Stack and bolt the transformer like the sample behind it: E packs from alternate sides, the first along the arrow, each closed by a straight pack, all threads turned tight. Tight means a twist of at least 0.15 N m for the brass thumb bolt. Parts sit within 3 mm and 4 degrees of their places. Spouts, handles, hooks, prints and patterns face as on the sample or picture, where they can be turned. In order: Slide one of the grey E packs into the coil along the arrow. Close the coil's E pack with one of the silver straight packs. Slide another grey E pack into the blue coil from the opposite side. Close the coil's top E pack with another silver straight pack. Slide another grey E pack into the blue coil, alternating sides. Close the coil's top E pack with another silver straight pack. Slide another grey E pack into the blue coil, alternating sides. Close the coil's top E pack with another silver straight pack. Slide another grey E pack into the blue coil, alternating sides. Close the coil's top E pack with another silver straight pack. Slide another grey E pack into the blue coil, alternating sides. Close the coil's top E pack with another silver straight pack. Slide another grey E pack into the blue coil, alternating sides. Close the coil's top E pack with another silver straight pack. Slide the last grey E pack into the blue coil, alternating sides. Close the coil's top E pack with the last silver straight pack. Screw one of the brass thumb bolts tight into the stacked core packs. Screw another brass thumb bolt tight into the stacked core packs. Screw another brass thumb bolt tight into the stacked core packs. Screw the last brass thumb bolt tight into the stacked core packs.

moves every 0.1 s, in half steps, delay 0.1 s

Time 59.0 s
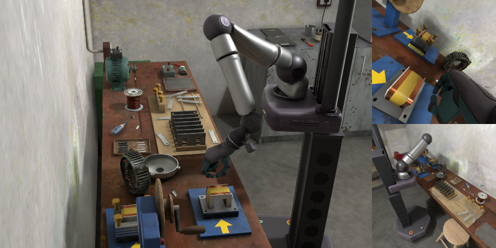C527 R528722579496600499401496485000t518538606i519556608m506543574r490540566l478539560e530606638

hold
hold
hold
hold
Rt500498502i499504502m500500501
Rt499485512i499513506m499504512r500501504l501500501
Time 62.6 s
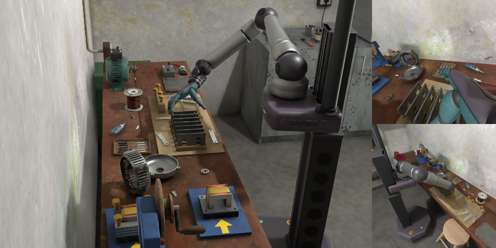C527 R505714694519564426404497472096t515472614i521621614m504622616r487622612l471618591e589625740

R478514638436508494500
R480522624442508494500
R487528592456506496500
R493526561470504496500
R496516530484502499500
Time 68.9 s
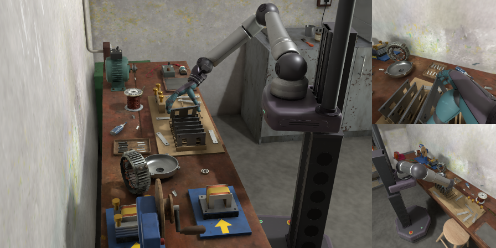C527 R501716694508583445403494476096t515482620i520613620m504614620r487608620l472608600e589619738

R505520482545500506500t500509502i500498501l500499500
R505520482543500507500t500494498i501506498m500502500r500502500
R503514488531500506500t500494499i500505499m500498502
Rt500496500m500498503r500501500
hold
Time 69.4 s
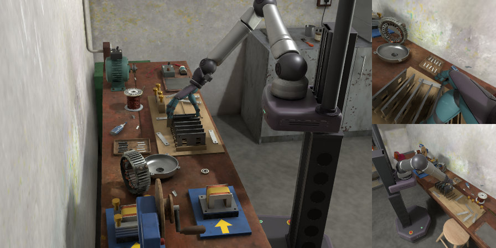C527 R501720692503597475403496475096t515485621i521609622m504613621r487610620l472607600e584608732

Rt500500501
R502498499500500500500i500499500m500499500
hold
Rr501499500
hold
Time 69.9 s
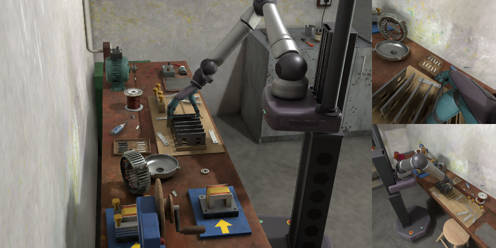C527 R501720692502597477403496475096t515485622i521608622m504609624r487610620l472607600e584607731

hold
R501500493525500502500t500498499i500502499m500502499r501502499l500502499
R501500488551500505500t500492495i500510494m500510494r501506496l500509494
R501500484568498509500t499491494m500509494r500507495
R502498486569498510500t498493495r499509494
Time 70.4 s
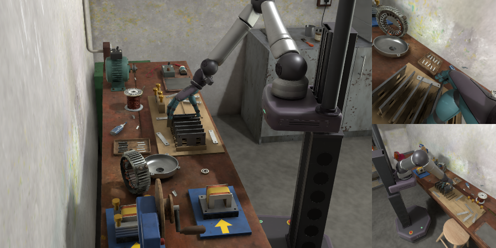C527 R501721692501599490403498475096t515482621i521612621m504612622r488612619l471610598e579602726

R503496492548500509500t500497498r499505497
R504496498526500504500
hold
hold
hold
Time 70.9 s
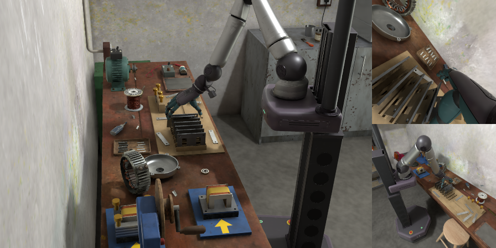C527 R501721692496597522403502474096t515476616i521618616m504619618r488619614l471616594e565591709

R499494507490500498500t500497498i500503498m500503498r500503498l500503497
R499490516479500497500
R496488530460500494500l500502498
R496488539446500492500t500499499
R495492546439500491500
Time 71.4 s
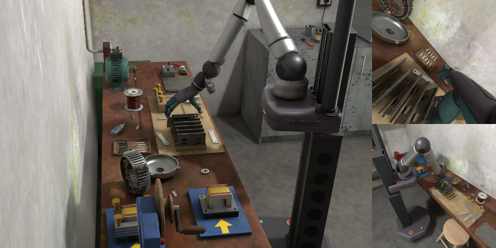C527 R501720693498599511403501474096t515473614i521621615m504621616r487622612l471618591e571593715

R495498546435502492500
R494506545435502492500e556608580
R493510543437500492500
R493512536447500494500
R495510527461500496500
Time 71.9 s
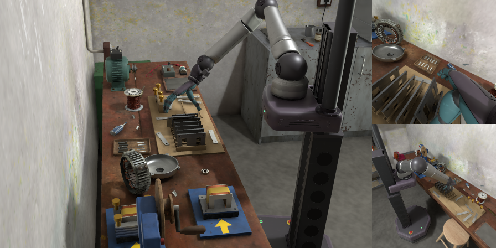C527 R499720702506593463403496475096t515473614i521621614m504622616r487622612l471618591e587614735

R500506515479500497500
hold
R502500499
hold
hold
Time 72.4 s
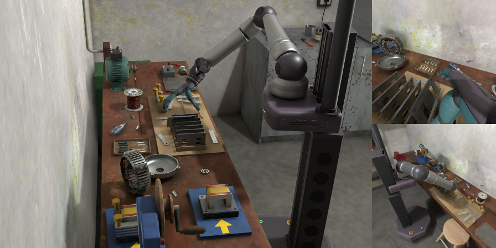C527 R498721705508585447403494476096t515473614i521621614m504622616r487622612l471618591e587623739

R499504494t500501500i500499500r500499501l500499501
R496512486t500501501i500499501m500499501
R494524478r500499501
R494536472500500500500
R497542470499500498500
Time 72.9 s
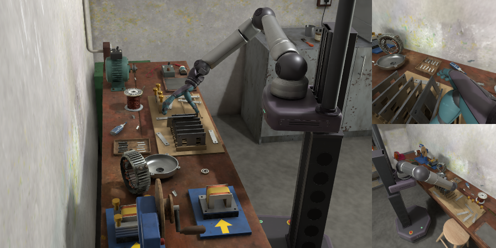C527 R497724703508585447403495476096t515473615i521620615m504621617r488621613l471617592e586625739

R500542471
R503532477
R504522485
R505510491500500500500
hold
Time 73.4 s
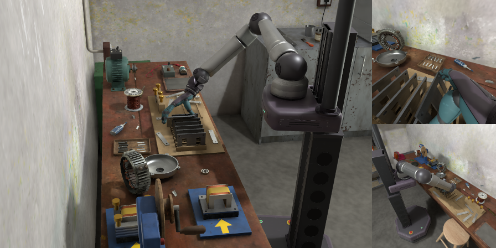C527 R497732698509584447403495476096t515473615i521620615m504621617r488621613l471617592e583631740

R503500497
Rt500507505i500498501m500489507r500488507l500490508
Rt500508505i500497502m500499500r500493505l500494505
Rt500504501i500495503m500500499
Rt500506501i500492503m500502497
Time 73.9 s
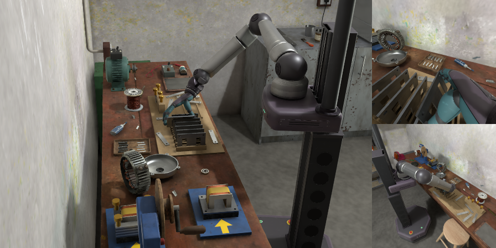C527 R497732698509584447403495476096t515478618i521621615m504616619r488614618l471611598e583631740

Rt500508502i500491504m500499500
Rt500508503i500491505m500497502r500499500l501499501
Rt500508503i500492504r500498501l501498502
Rt500508503i500491505m500497502r500498501
R503498497
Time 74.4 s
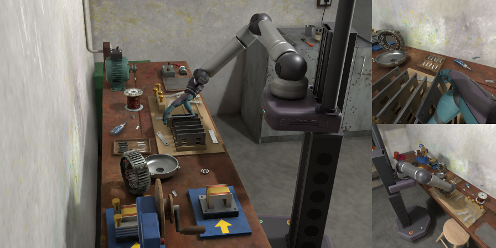C527 R497732698509584447403495476096t515481619i520618617m504615620r488613618l472610598e583631740

R503494497i501491504
R503488497
R501484497
R501482497
hold
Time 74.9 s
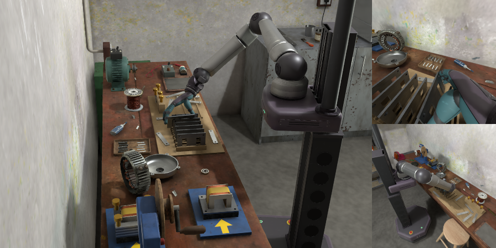C527 R497730698509584447403495476096t513481619i521617617m504613620r488612619l472609599e583630740

hold
Rt503509503i500492504m500497501r500497502l500497502
hold
hold
R504498498508504503500
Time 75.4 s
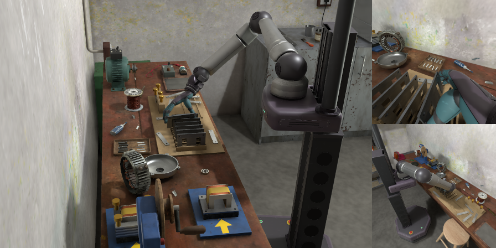C527 R497729698509584447403495476096t514482619i520616618m504613621r488609620l472607601e583629740

R504498498513508505500
R504500500519510507500
R504500500519510507500
R503502501515508504500t501508502m499496501
R502504499t501506502i500494503m499497501
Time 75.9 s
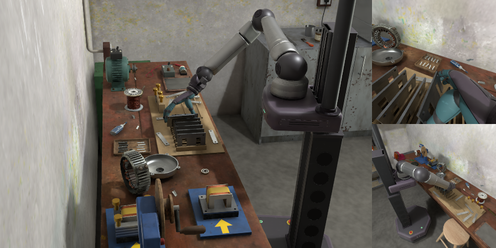C527 R497730698503589455402494481096t515483620i521616618m505613621r488609621l472606601e586627740

R501502497503502501500t500502500i500498501m500499500
Rt500499499i501501499m501501499r500501499l500501499
Rt499497498i501502498m501503497r500504498l500503498
Rt502495497i501504496m500505496r500506497l500505496
Rt501490495i501506495m500507495r500511492l500511491
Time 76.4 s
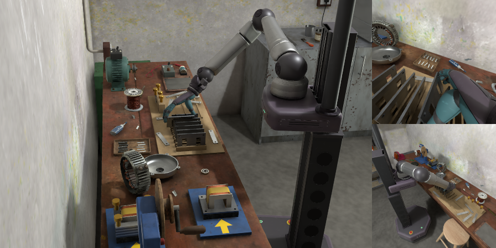C527 R497730698502590457402494482096t514481618i521619616m505616619r488611619l472609599e586626740

Rt503492496i500502498m500505497r500508494l500508493
Rt499494496m500502499r500506495l499506495
R500498500t499499499i500498502r500503498
R502492504
R501482506
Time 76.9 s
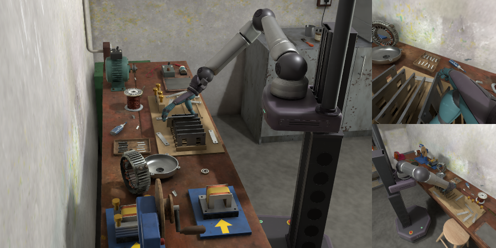C527 R497730699502590457402494482096t515472614i521622614m504621615r488622612l471619591e586626740

R502462514
R501448522496500500500
R502448528477498497500
R502458532454496495500
R505474535439496491500
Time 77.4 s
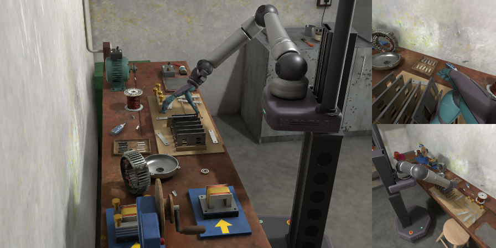C527 R497721703503587450402493482096t515473614i521621615m504621615r488622612l471619591e588621739

R506484537431496490500
R508496536431494490500
R510502535430494492500
R511506534432494491500
R511508534432494491500
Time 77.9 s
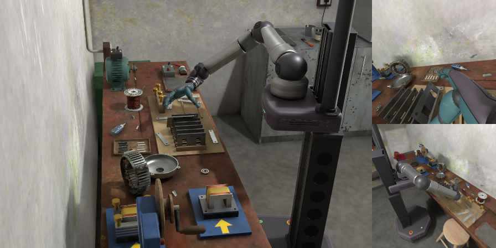C527 R499718710511550414402491483096t515473614i521621615m504621615r488622612l471619591e588641743

R512508530444496493500
R511506524458496495500
R508500514477498497500
hold
hold
